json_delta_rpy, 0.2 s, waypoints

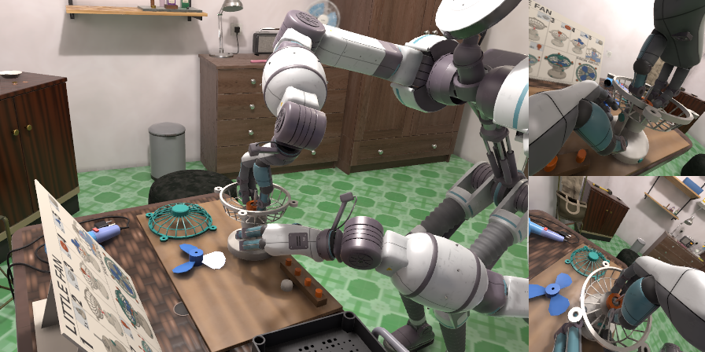R 804 10 857, 1 -2 -100, 1 -100 2, 32, tips 21 32 153, 33 85 155, 9 84 155. L 806 54 779, 2 -84 -55, -98 9 -17, 57, tips 22 -24 153, 30 -112 155, 6 -90 155. Base. Camera 1246 836 1338, -45 -80 -40, -88 47 5

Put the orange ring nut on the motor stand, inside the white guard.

{"right": {"position": {"x": 0.6, "y": -0.5, "z": 3.6}, "rotation": {"roll": 1.0, "pitch": 0.3, "yaw": 11.3}, "grip": 0.29, "thumb": {"thumb_x": 0.0, "thumb_y": -1.2, "thumb_z": 0.1}, "index": {"index_x": 0.0, "index_y": 1.0, "index_z": 0.0}, "middle": {"middle_x": 0.0, "middle_y": 1.0, "middle_z": 0.0}}, "left": {"position": {"x": -0.2, "y": -1.9, "z": -4.2}, "rotation": {"roll": 0.5, "pitch": 0.6, "yaw": 0.0}, "thumb": {"thumb_x": -1.1, "thumb_y": 0.5, "thumb_z": 0.0}, "index": {"index_x": 0.2, "index_y": 0.1, "index_z": -0.1}, "middle": {"middle_x": -1.5, "middle_y": 1.1, "middle_z": 0.2}}, "base": {"forward": 0.5, "left": 0.3, "turn_left": 0.0}}
